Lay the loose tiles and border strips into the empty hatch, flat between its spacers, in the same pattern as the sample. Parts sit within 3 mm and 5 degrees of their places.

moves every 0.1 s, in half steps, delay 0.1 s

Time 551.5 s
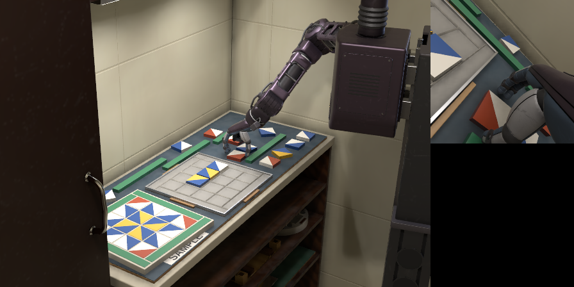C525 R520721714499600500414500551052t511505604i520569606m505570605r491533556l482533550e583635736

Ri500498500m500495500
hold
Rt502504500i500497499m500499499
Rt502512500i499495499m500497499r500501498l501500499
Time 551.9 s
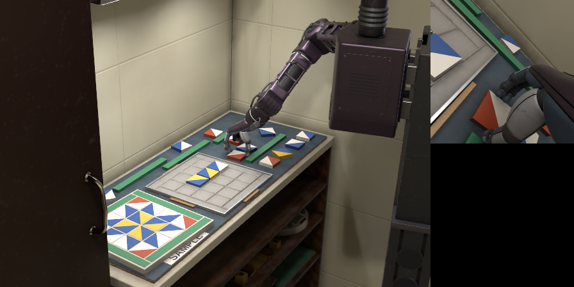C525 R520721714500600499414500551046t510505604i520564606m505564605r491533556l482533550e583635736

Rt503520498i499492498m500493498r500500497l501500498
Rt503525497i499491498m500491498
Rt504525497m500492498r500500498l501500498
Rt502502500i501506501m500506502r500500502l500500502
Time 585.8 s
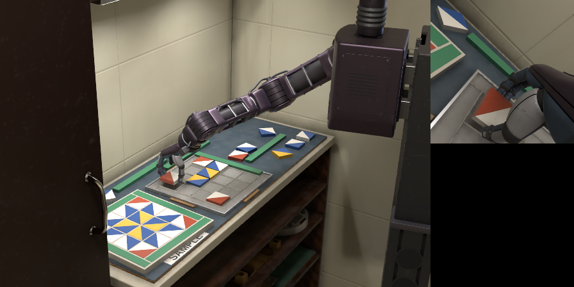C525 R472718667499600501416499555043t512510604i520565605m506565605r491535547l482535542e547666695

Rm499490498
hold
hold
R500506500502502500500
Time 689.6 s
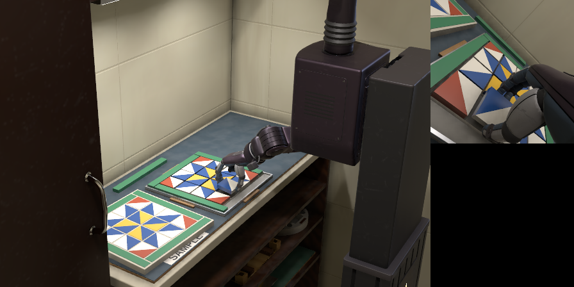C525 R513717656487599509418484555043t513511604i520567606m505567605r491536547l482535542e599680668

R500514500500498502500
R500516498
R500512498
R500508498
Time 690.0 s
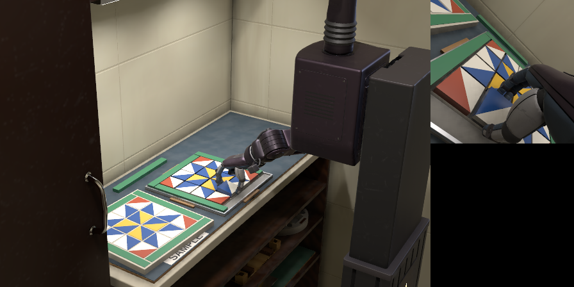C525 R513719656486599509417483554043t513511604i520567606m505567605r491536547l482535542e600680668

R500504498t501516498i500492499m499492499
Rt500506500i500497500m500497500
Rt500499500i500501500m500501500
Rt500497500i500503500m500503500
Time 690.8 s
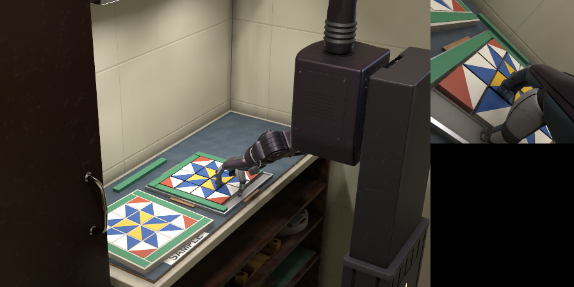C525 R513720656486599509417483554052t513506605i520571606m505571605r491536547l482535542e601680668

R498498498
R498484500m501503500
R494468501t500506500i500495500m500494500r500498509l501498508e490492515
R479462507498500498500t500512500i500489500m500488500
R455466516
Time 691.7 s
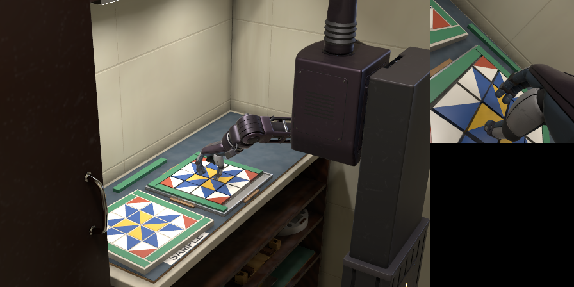C525 R496713663490599506417488554030t513519604i520561605m505561605r492534555l482533550e586680671

R382498545497500493500t500499500i500501500m500501500r500500501l500500501
R382498547497500493500i500502500m500501500
R382498547497498495500
R384498546497498495500
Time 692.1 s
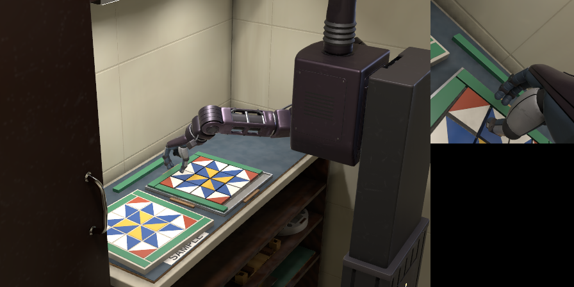C525 R472713673495600504416494555027t513520604i520560605m505560605r492534556l482533550e564677671

R395504541497500495500
R412510535499500496500
R438514525500500498500
R459518514500500500500
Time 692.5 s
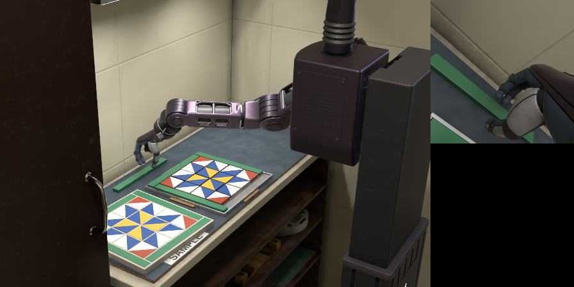C525 R453714682499600501416499554028t513519604i520560605m505560605r492534556l482533550e543668667

R479526507
R492530503
R498522500502500500500
hold
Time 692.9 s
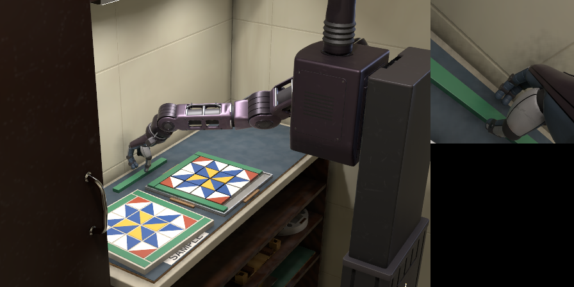C525 R449719684499600500416499554028t513519604i520560605m505560605r492534556l482533550e535665663

hold
hold
hold
R500510498
R500518498
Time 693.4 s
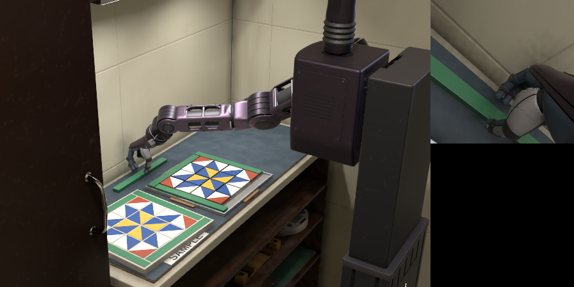C525 R448720684499600501416499554028t513519604i520560605m505560605r492534556l482533550e535665663

R499516496
R501508496t500504500i500495500m500496500
R500502498
Rt500504500i500495500m500496500
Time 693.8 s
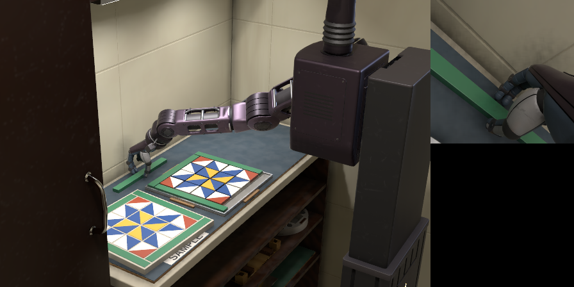C525 R448723683499600501416499554025t513521604i520558605m505558605r492534556l482533550e534665661

Rt500499500i500495500m500496500
Rt500502500i500499500m500499500
Rt500507498i500498499m500498499r500500498l500500498
Rt501512497i499496498m500496498l501500498
Rt501513497i499495498r500500497
R501496496i499493498m500494498l501500498
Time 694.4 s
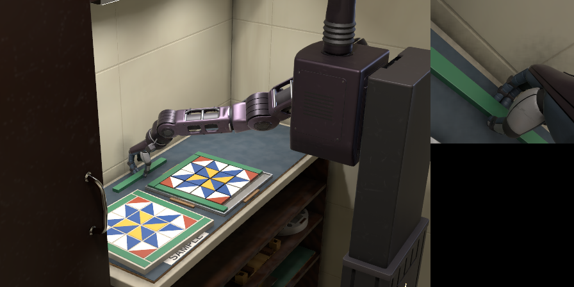C525 R448723684499600501416499554019t513523604i520554605m505555605r492534554l482533549e534665661

R501482496r500500498
R505466497r500500498l500500498
R524460489502500502500t501512497r500500498l500500498e538510532
R553462482501500504500r500500498
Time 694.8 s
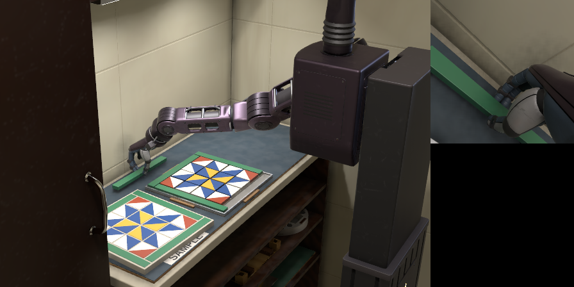C525 R449720684499600501416499554018t513524604i520554605m506554605r492534552l483533547e535665663

R589462471503500507500
R616462465505502507500r500500498l500501498
R634472457505502509500
R642488454505500509500
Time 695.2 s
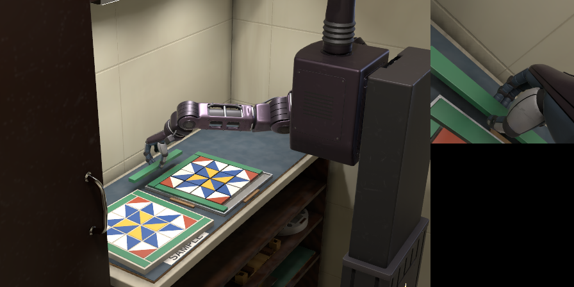C525 R464712679495600504416493555018t513524604i520554605m506554605r492533550l482533545e554672671

R643498452507500509500r500501499l500501499
R642500454507500509500e638510510
R642500454505500509500e636496508
R642502454505500509500e637484502
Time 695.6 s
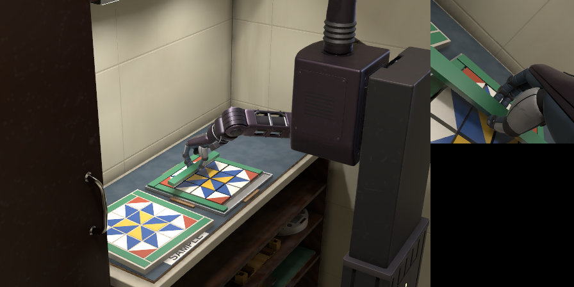C525 R492711670487599508417485554018t513524604i520554605m506554605r492534548l482534543e582678674

R629504459505500507500i499494499r500501499l500501499e624478496
R613508462505500507500e608472494
R581512472503500505500
R556516480502500502500
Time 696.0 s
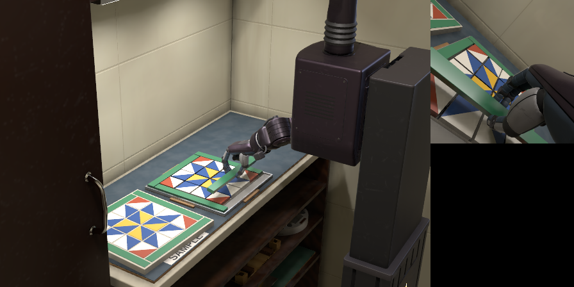C525 R518711662481598512419478554018t513524604i519554605m506554605r492535548l482535543e607674673

R530522490
R513528494
R505522497
hold
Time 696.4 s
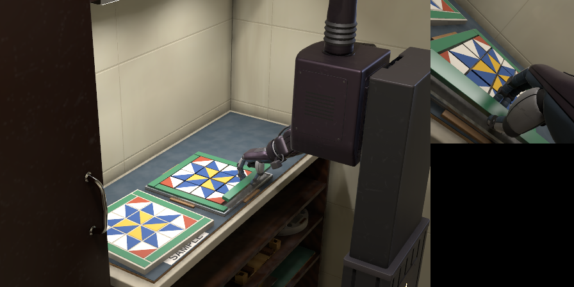C525 R526715659480597513419476554018t513524604i519554605m506554605r492535547l482535543e614672671

hold
hold
R500500498500500502500
R500500498499498504500
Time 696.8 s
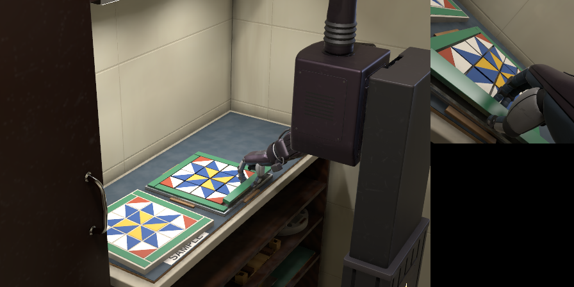C525 R526717659480597513419477554018t513524604i519554605m506554605r492535547l482535543e615672671

R500508498499498504500
R498516498
R498516498
R498512498
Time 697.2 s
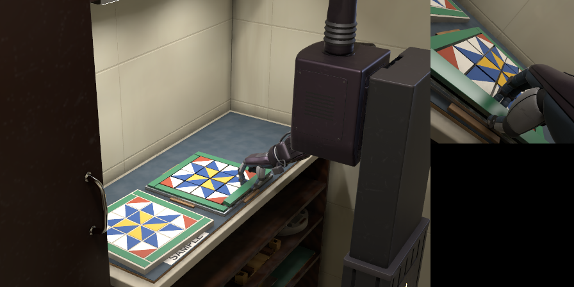C525 R526719659478597512419475553018t513524604i519554605m506554605r492535547l482535543e616672670

hold
R500504500t500509498i500496499m499496499r500501500
R500502500t500503499i500499499m500499499
Rt500499500i500501500m500501500r500499500
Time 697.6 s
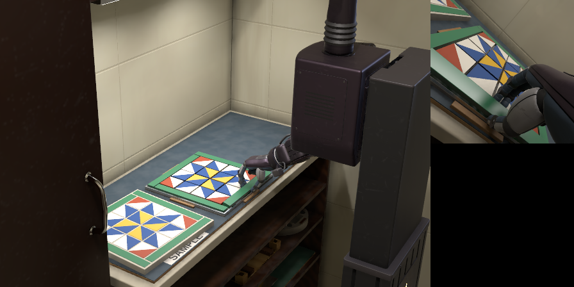C525 R526720659478597512419475553018t513524604i520554605m505554605r492536547l482535543e616672669

Rt500496500i500503500m500503500r500499500
Rt500496500i500503500m500503500
R498500498
hold
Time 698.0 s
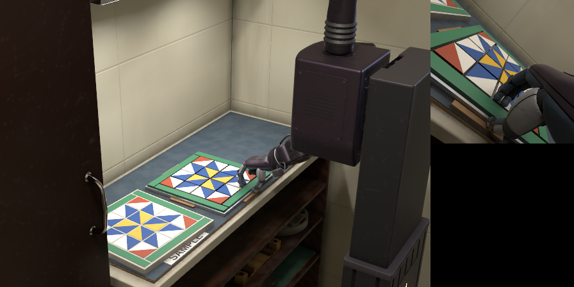C525 R526720659478597512419475553024t513520604i520557605m506557605r492535547l482535542e616672670

hold
R498498500t500497500i500504500m500504500r500500501l500500501
R498484500r500500503l500499503
R497468504500498500500t500495500i500506500m500506500r500499503l501498505
R493462523498490498500t500494500i500507500m500507500r500499505l500499503
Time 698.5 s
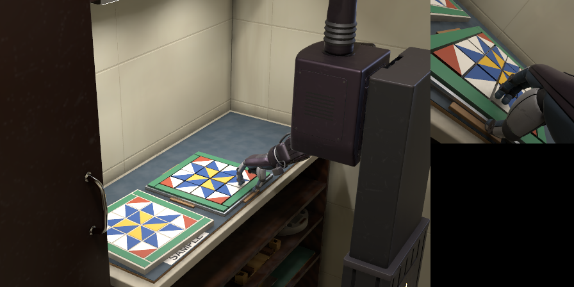C525 R526718659478597512419475553031t513517604i520561605m506561605r492535549l482535544e616672670

R489456549497476493500t500494500l501498503
R489418571496460487500t500491500i500508500m500509500r500500504l500499503
R495380578496448483500t500497500i500502500m500502500r500500502
R507398564497442481500t500492500i500507500m500507500r500500502
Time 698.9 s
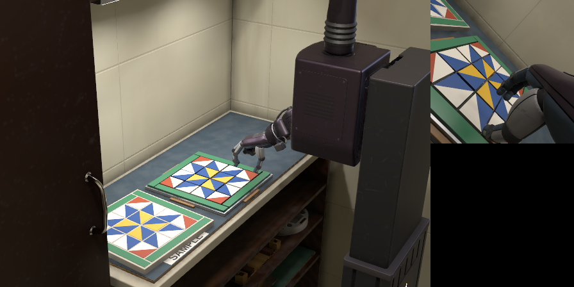C525 R525705669482598506409481536048t513509604i520570605m506570605r492534554l482533549e615659682

R520450539497438479500l500500501
R532484515498442484500i500505500
R539494496500450486500
R535498485499464490500
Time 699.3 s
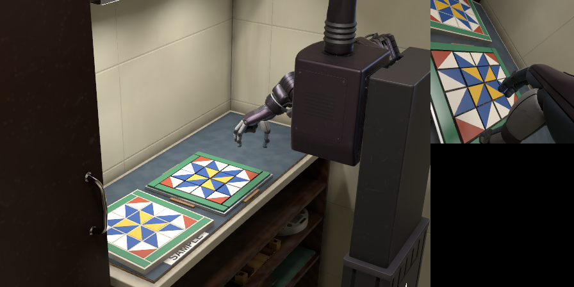C525 R530695676493600500400493497059t513503604i520575605m506575605r492534555l482533550e617633693

R525500481499476492500
R514502486501486496500
R507502491501492496500
R505502495500496498500
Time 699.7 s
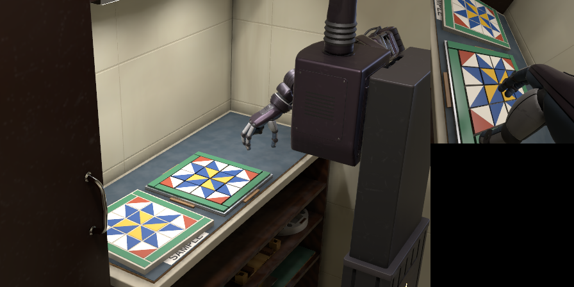C525 R535695673498600500402498481059t513503604i520575605m506575605r492534555l482533550e619628693

R501500496
hold
hold
hold
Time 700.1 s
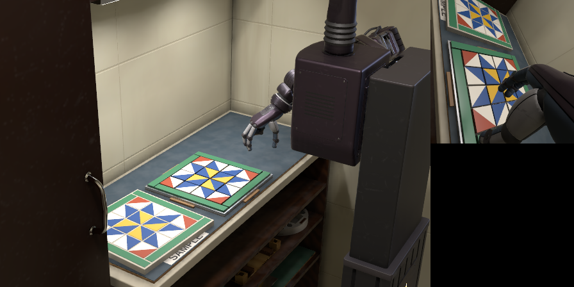C525 R535695673498600500402498480059t513503604i520575605m506575605r492534555l482533550e619628693

hold
hold
hold
hold
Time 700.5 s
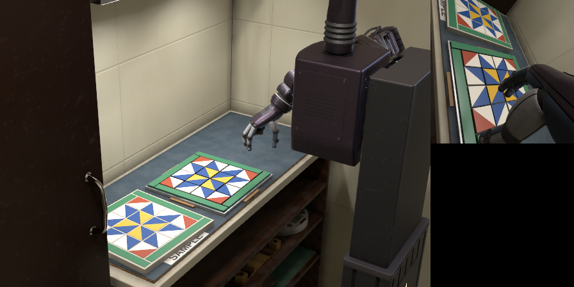C525 R535695673498600500402498480059t513503604i520575605m506575605r492534555l482533550e619628693

hold
hold
hold
hold
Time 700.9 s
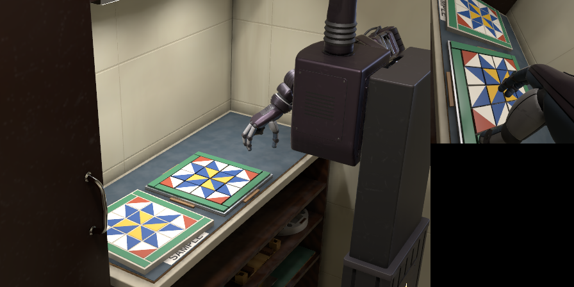C525 R535695673498600500402498480059t513503604i520575605m506575605r492534555l482533550e619628693

done
